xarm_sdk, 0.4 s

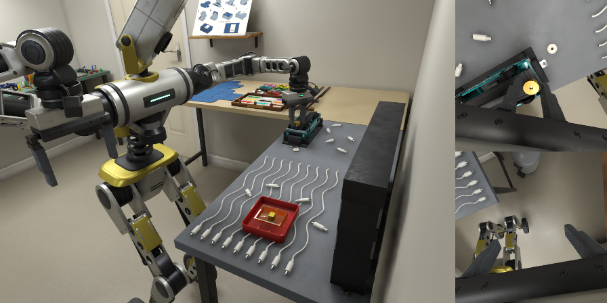R 296 -338 258, 0 0 -100, 0 -100 0, 110. L 348 440 95, 0 0 -100, -56 -83 0, 33. Base. Camera 825 -531 510, -59 68 -45, 78 63 -7
right.set_servo_cartesian([296.5, -337.6, 258.3, 180.0, 0.0, -0.1])
right.set_gripper_position(850)
left.set_servo_cartesian([347.5, 439.6, 94.8, -179.8, -0.1, -34.0])
left.set_gripper_position(256)
base.move(0.0, 0.0, 0.0)

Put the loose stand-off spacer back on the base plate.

right.set_servo_cartesian([296.2, -337.6, 258.4, 180.0, 0.0, -0.1])
left.set_servo_cartesian([347.6, 439.6, 94.8, -179.8, -0.1, -84.6])
left.set_gripper_position(155)
base.move(-0.1, -0.1, 0.0)
